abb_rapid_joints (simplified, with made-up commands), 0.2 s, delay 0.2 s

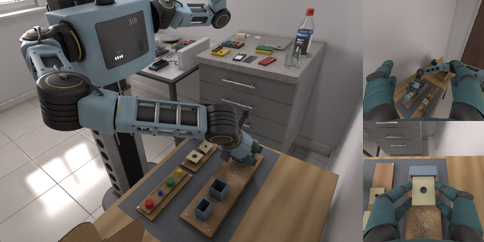R joints 85 26 -101 68 -58 55 -151, 568 -26 67, 1 57 -82, 100 -1 0, 37, tips 18 -26 131, 19 27 131, -19 27 131, -19 -26 131. L joints 52 64 7 143 -81 60 -61, 342 116 515, 60 -79 -9, -80 -61 4, 112, tips 19 66 131, 19 -66 131, -19 -66 131, -19 66 131. Torso joints 711. Base. Camera 748 -482 534, -53 61 -59, 79 61 -7
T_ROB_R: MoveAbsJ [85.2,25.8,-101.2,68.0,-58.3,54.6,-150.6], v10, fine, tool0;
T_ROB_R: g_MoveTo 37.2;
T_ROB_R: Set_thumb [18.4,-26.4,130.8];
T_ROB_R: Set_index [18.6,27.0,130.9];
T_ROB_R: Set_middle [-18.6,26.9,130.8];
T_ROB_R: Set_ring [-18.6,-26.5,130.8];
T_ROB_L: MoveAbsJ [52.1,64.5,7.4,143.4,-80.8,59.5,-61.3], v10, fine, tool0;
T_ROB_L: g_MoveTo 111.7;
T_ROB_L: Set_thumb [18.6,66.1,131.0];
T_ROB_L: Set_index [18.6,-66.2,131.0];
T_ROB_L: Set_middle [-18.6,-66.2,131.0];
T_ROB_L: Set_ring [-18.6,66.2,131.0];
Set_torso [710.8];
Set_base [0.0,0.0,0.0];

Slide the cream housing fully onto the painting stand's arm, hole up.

T_ROB_R: MoveAbsJ [85.0,25.7,-101.2,67.9,-58.3,54.4,-150.5], v10, fine, tool0;
T_ROB_R: g_MoveTo 54.3;
T_ROB_R: Set_thumb [18.4,-35.3,130.7];
T_ROB_R: Set_index [18.6,34.9,130.9];
T_ROB_R: Set_middle [-18.6,34.9,130.9];
T_ROB_R: Set_ring [-18.6,-35.4,130.8];
T_ROB_L: MoveAbsJ [52.1,64.5,7.3,143.4,-80.8,59.5,-61.2], v10, fine, tool0;
Set_base [0.0,-0.1,0.0];
